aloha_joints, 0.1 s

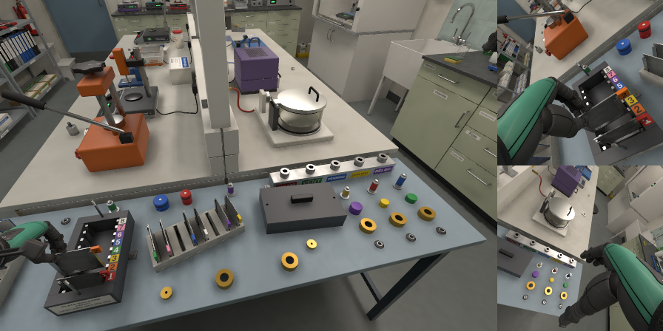R joints 68 71 -20 100 76 -105 17, 428 -415 548, 0 0 -100, 100 0 0, 96, tips 15 -12 123, 21 106 124, 4 106 125, -13 107 122, -28 104 102. L joints -35 45 25 123 37 -56 22, 366 415 152, 7 -1 -100, -98 -17 -7, 0, tips 15 -41 124, 24 -53 125, 7 -52 125, -10 -43 56, -22 -41 51. Torso joints 441. Base. Head -2 41. Camera 85 -3 649, 75 -3 -66, -4 -100 0
[-0.612, 0.785, 0.438, 2.151, 0.653, -0.975, 0.382, 0.00, 0.015, -0.041, 0.124, 0.024, -0.053, 0.125, 0.007, -0.052, 0.125, -0.010, -0.043, 0.056, -0.022, -0.041, 0.051, 1.189, 1.236, -0.348, 1.747, 1.320, -1.828, 0.289, 1.00, 0.015, -0.012, 0.123, 0.021, 0.106, 0.124, 0.004, 0.106, 0.125, -0.013, 0.107, 0.122, -0.028, 0.104, 0.102, 0.441, 0.000, 0.000, 0.000, -0.037, 0.716]

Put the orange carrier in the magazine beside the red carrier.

[-0.621, 0.785, 0.435, 2.135, 0.677, -0.947, 0.354, 0.00, 0.017, -0.058, 0.116, 0.022, -0.045, 0.121, 0.006, -0.043, 0.120, -0.011, -0.043, 0.055, -0.022, -0.041, 0.051, 1.189, 1.236, -0.348, 1.748, 1.320, -1.828, 0.290, 1.00, 0.015, -0.012, 0.123, 0.021, 0.106, 0.124, 0.004, 0.106, 0.125, -0.013, 0.107, 0.122, -0.028, 0.104, 0.102, 0.441, 0.000, 0.000, 0.000, -0.037, 0.716]
